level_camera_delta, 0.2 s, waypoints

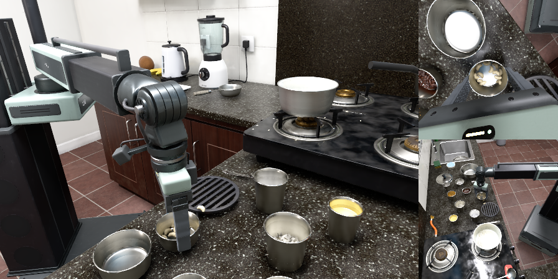R -82 398 465, 1 100 0, -33 0 95, 85. Camera 429, -2 41 91, 100 5 0

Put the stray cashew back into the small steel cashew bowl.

R500500500500500500516
